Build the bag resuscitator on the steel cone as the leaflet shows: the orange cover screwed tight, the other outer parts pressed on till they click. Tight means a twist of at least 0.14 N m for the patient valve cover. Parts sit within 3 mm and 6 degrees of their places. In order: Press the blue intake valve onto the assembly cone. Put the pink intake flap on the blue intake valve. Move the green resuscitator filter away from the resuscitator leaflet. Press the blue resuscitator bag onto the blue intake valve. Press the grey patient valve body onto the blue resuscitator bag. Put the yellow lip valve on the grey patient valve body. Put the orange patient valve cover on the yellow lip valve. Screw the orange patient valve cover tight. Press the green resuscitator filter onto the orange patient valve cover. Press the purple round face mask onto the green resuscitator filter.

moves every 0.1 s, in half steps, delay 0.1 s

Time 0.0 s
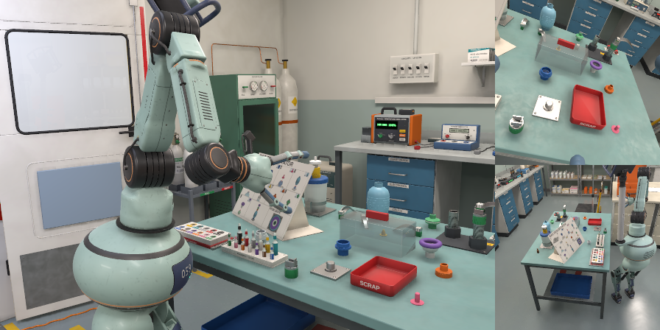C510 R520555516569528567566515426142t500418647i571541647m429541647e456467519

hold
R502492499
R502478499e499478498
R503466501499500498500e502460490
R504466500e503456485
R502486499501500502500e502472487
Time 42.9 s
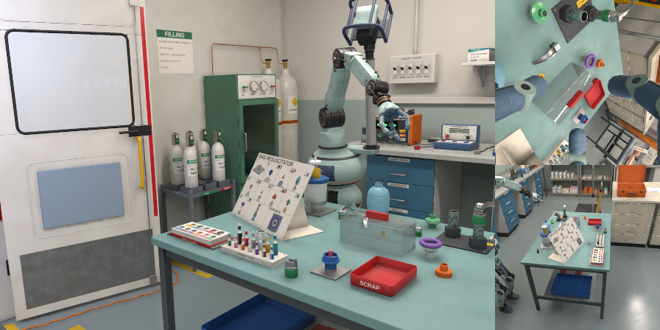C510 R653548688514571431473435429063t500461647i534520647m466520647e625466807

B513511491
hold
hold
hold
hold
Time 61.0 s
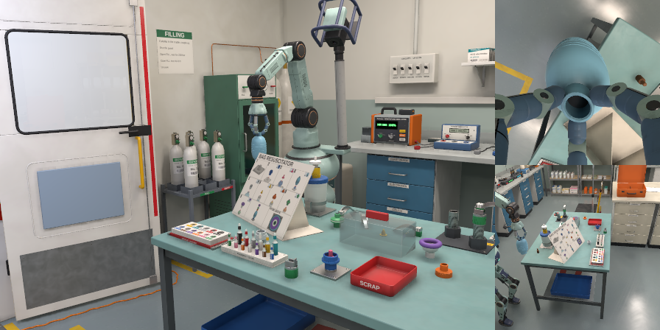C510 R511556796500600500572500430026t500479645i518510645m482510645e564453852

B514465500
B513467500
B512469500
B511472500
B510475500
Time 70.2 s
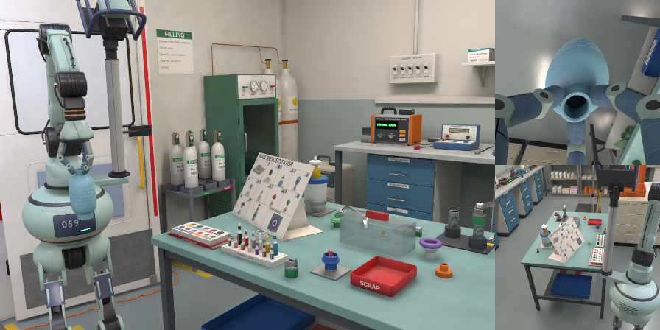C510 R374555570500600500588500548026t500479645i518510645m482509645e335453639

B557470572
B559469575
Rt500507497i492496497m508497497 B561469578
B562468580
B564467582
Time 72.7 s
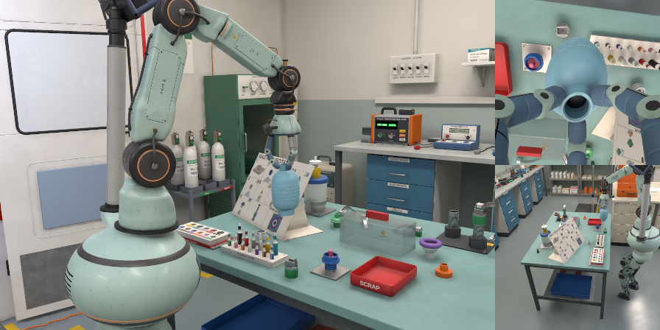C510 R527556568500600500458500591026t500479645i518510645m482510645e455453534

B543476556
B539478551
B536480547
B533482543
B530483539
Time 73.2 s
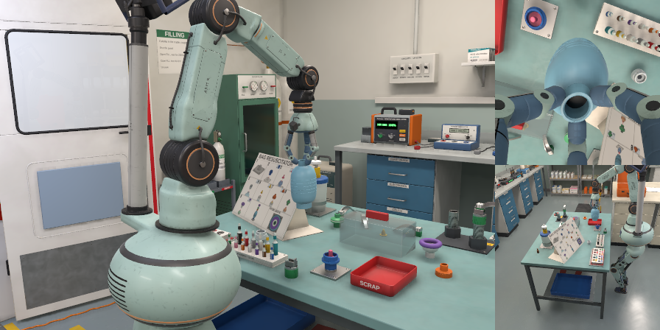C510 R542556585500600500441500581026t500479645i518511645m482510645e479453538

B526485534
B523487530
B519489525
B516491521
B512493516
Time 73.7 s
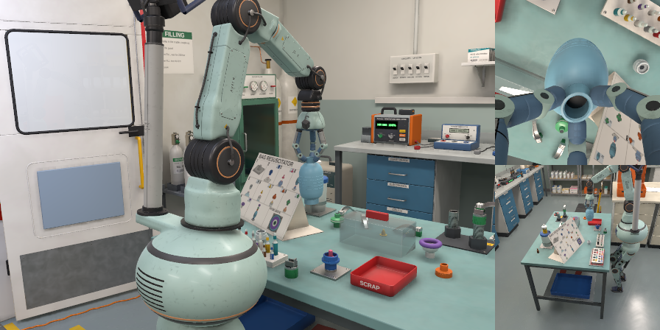C510 R549556596500600500432500573026t500479645i518511645m482510645e493453542

B508495510
B504497505
hold
hold
hold
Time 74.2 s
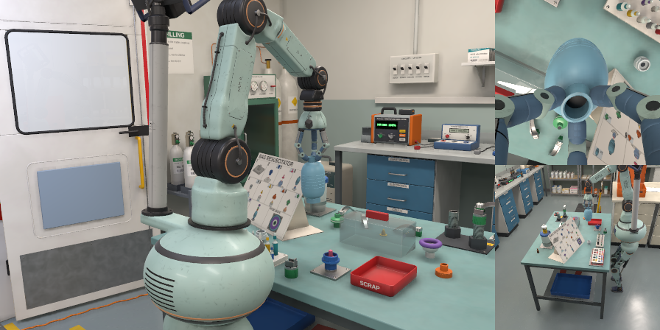C510 R551556598500600500430500572026t500479645i518511645m482510645e497453544

hold
hold
R483506475500506500500
R464510449500514500500
R451512429500522500500
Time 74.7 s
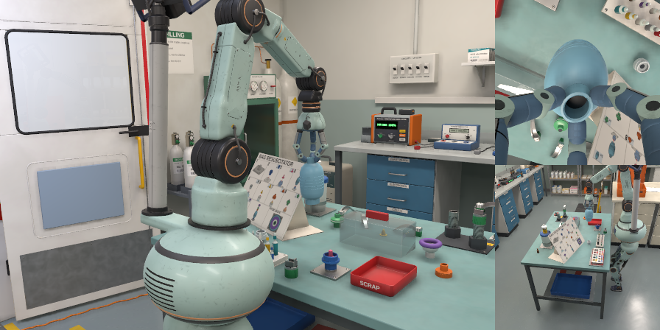C510 R548557595500600500433500574026t500479645i518511645m482510645e496453542

R444516419500530500500
R442518415500534500500
R443518417500534500500
R446516422499530503500
R449514429499522503500
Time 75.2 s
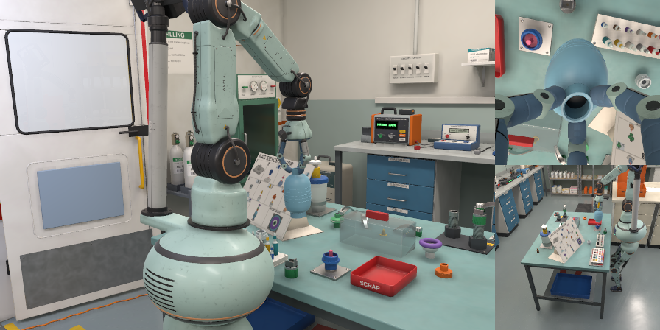C510 R534561573500600501456499590026t500479645i518511645m482510645e480450528

R471508459498512501500
R490502485
R500500500t500505498
hold
R506500499
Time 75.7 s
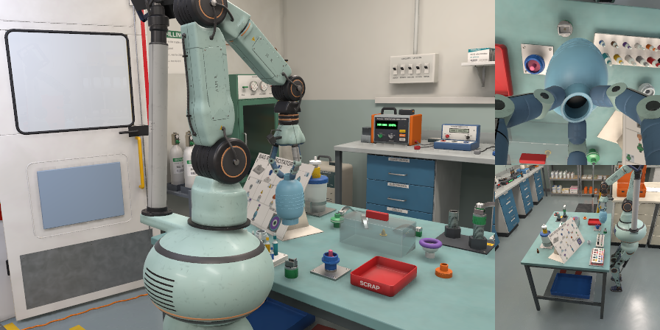C510 R528563566500600501463499593026t500479645i518511645m482510645e472451522

R531502490
R563504483
R590506478
R603510473
R599524473
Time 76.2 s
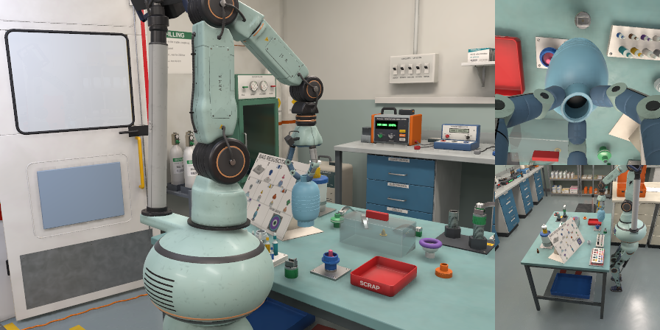C510 R543564562499600501463499593026t500479645i518511645m482510645e479450529

R586540475
R555548485
R524548494
R505530497
R500510500
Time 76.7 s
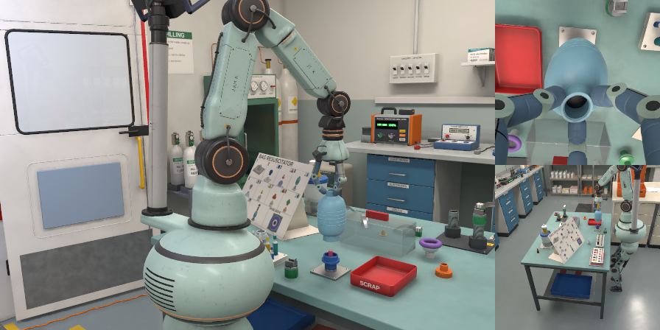C510 R559575558499600500463499593026t500479645i518511645m482510645e499453537

hold
hold
R499532503t500507498i489494495m510495496
R498562505503500501500t500508497i488494494m511494495
R499556503
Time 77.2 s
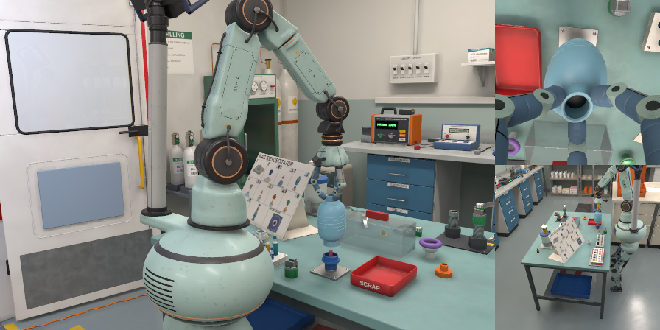C510 R558580558499600501463499593026t500479645i518510645m482510645e502453538

R500528500t500505498i491495496m509496496
R499512498t500502499i497498499m503499499
R498506501t500499500i501501500m499501500
R500508500t500498500i502501500m499501500
R500512500
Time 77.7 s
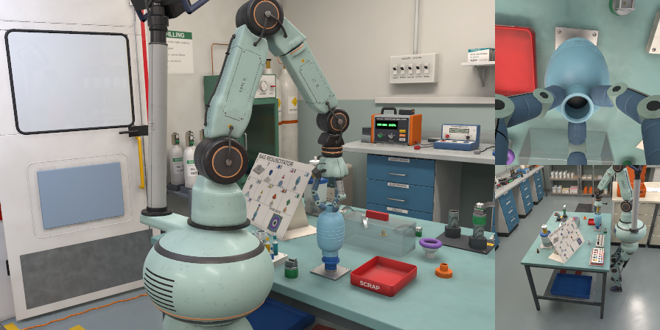C510 R558586559499600502463498593028t500478645i519512646m480511645e508455541

R500514500
R500512500
R500512500
R499516498
R499516498
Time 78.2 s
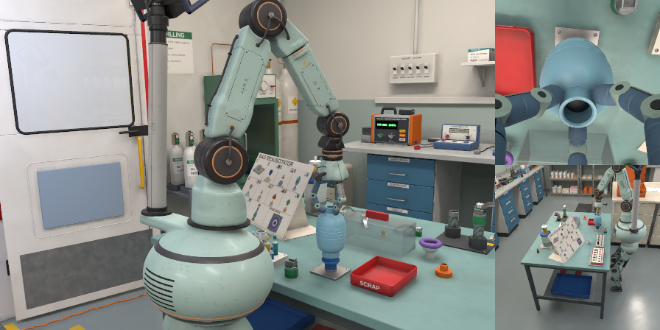C510 R559589559499600502463498593031t500477645i521512645m480512645e510456542

Rm500499500
hold
Rt500501500i498499500
R500502500
R501508502
R500516500
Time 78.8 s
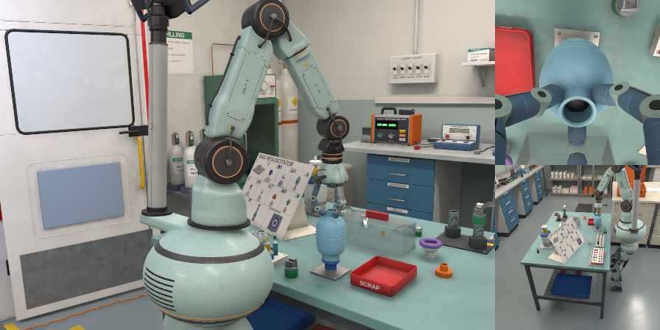C510 R558591558499600502463498593031t500477646i520512646m480511645e512457542

R500524500
R500528500
R500528500t500501500i498499501
hold
Rt500506499i492495498m508495498
Rt500512496i485491494m515491494
R501526502t500515494i481489491m519489491
R499516503t500514494
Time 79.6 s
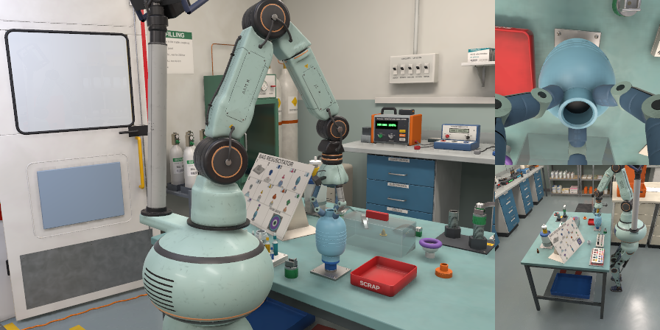C510 R558591558499600502463498593031t500477645i520512644m479512644e513457542

R501506502t500511496i486491494m513492494
R500498500t500503499i496498499m503498499
R500492500t500498500i502502500m498502500
R500490500t500496500i504503500m496503500
Rt500495500i505503500m495503500
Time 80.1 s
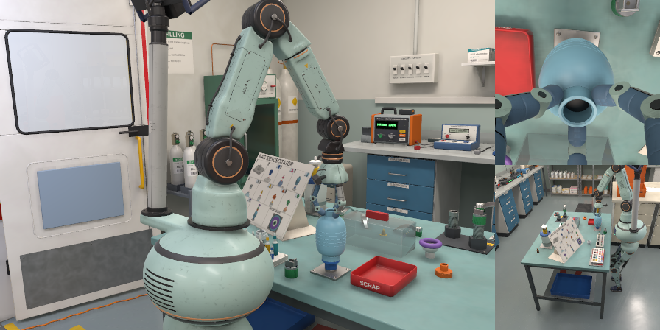C510 R558590558499600502463498593031t500476645i521512645m480512644e512457542

hold
Rt500495501i504502501m496502501
R500496500t500492501i507504502m493504502
R500470500t500492501i507504502m493504502
R498444505500496500500
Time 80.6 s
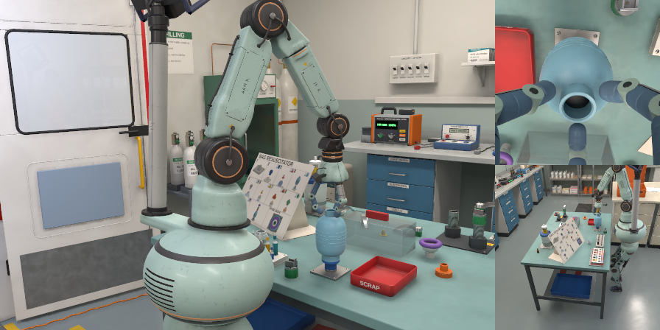C510 R558589558499600502463498593048t500468646i528516646m472516646e511456542

R483440523500488500500
R466454547500478500500
R454478567500470500500t500499500
R447504575500466500500i501500500
R448516573501464502500
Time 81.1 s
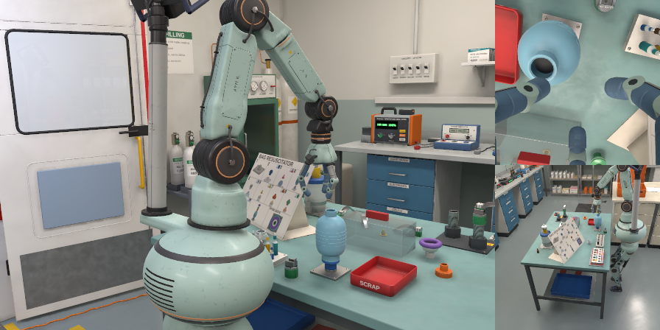C510 R551578569500600501447499585057t500464646i531518647m469518646e498453539

R450518569501464502500
R453518565500464500500
R456518562502464499500
R458520558503464501500
R459522555501462502500
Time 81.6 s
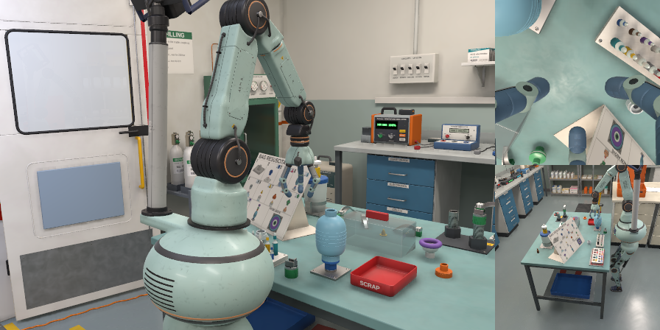C510 R538582587500600501422499562057t500463646i532518647m469518646e499454545

R461522554500462500500
R462524556502464499500
R463526554503464501500
R462530552501464502500
R463534554500464500500
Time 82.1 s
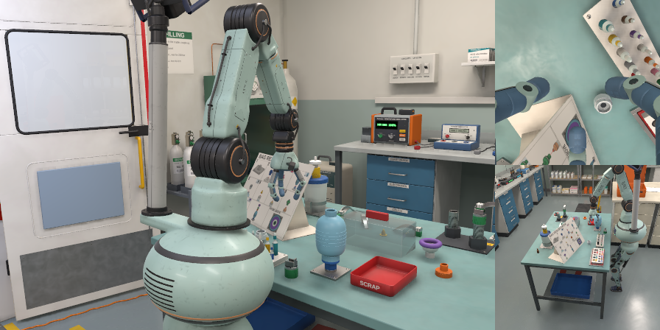C510 R527589602500600500405499531057t500463646i532518647m469518646e501457555

R463536554500464500500
R462540552500464500500
R462546552502464499500
R461554554503464501500
R461560554501464502500
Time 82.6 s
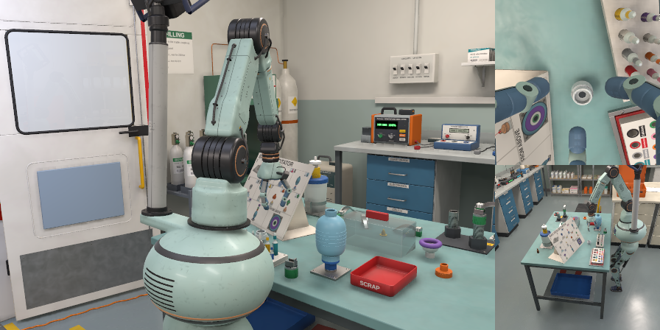C510 R517600616500600500400500498057t500463646i532518647m469518646e502463570

R463570551500468500500
R469576544502472499500
R479568529503480501500
R490552515501488502500
R497528504500494500500
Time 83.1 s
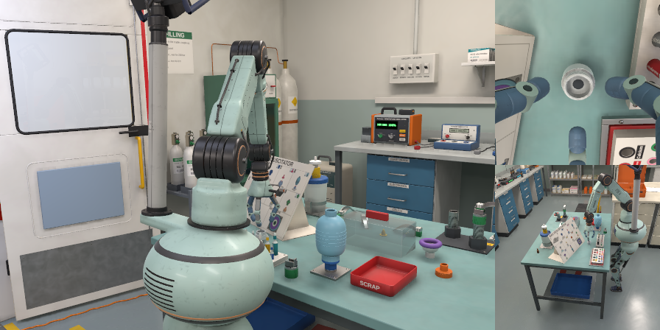C510 R509618627500600500404500473057t500463646i532518647m469518646e501477589

hold
R500500500
hold
R500502500i499500500
R499518498t500505499i492496498m507496498
R497536499t500504500i496498500m504498500
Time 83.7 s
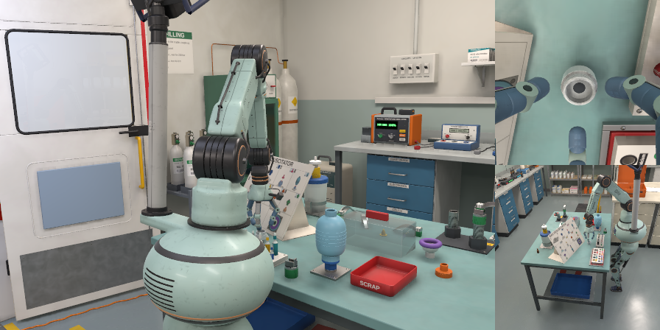C510 R508621628500600500404500471057t500463646i532518647m469518646e502479592

R497544499i496498500
R497540499t500503501i497498501m502499501
R498524501t500504501m503498501
R500508500t500504500i496498500m504498500
Rt500505500i496497500m504498500
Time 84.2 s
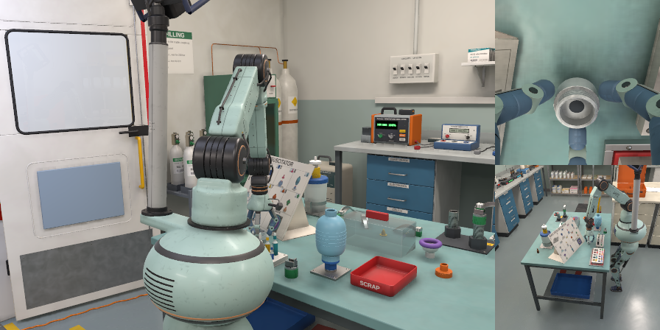C510 R508630627500600499404500471045t500469647i526515647m474515647e503486597

Rt500505500i496497500m505497500
Rt500501500i500499500
Rt500505498i493496497m507496497
R500496500t500514494i483490491m516490491
R503472496500502500500t500517493i479489490m519489490
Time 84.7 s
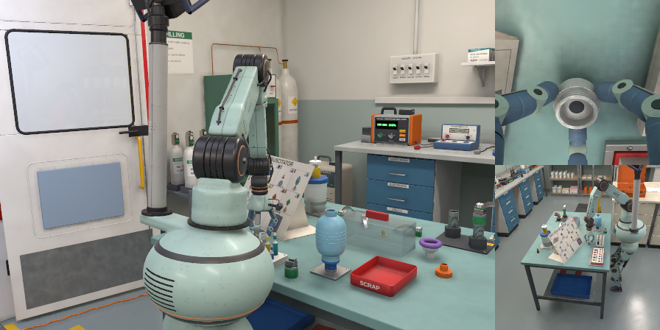C510 R508630627500600500404500471038t500472647i523513647m478513647e503486597

R508444489500506500500t500516494i481489491m518490491
R523426470500510500500t500515494
R535424450500514500500
R543428439500520500500t500516493i480489490m518489490
R545434436500524500500t500518492i478487488m521487488
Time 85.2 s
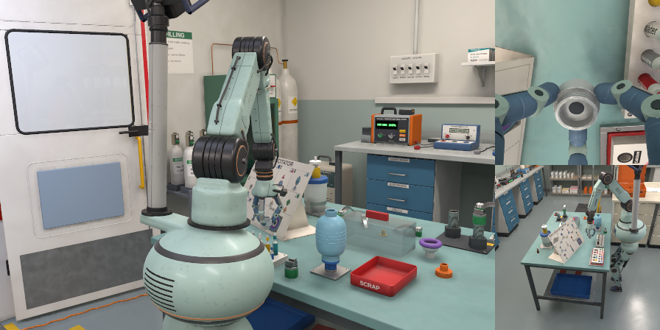C510 R513613620500600500402500480036t500473646i522513646m478513646e504474585

R549436434498526501500t500520491i475486487m523486487
R551438433498528501500t500521491i474485486m525485486
R550440431498530501500
R551440430497530499500
R550440431497530499500
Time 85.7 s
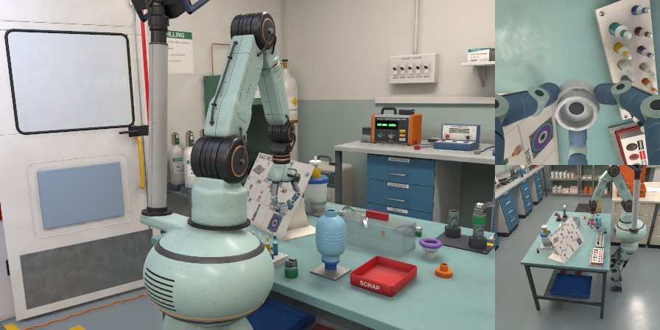C510 R527596602499600501400499506035t500474646i522513646m478513646e505461564

R550440431499532498500
R551440433500532500500
R551440433498532501500
R552440432497530499500
R551440430497528499500
